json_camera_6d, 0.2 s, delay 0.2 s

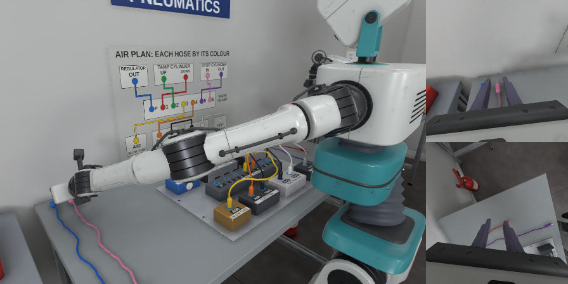R 482 -144 1298, -1 94 33, 21 32 -92, 36. L -453 159 837, -60 24 76, 73 -22 64, 36. Base. Camera 462, 1 -94 -33
{"right": {"position": [0.482, -0.144, 1.298], "rotation": [0.977, -0.061, 0.203, 0.212, 0.322, -0.923], "gripper": 0.036}, "left": {"position": [-0.453, 0.159, 0.837], "rotation": [-0.322, -0.946, 0.040, 0.733, -0.222, 0.643], "gripper": 0.036}, "base": [0.000, 0.000, 0.000]}

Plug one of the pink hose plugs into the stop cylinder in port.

{"right": {"position": [0.482, -0.144, 1.298], "rotation": [0.977, -0.061, 0.204, 0.212, 0.322, -0.923], "gripper": 0.036}, "left": {"position": [-0.453, 0.178, 0.843], "rotation": [-0.319, -0.947, 0.032, 0.727, -0.223, 0.650], "gripper": 0.036}, "base": [0.000, 0.000, 0.000]}
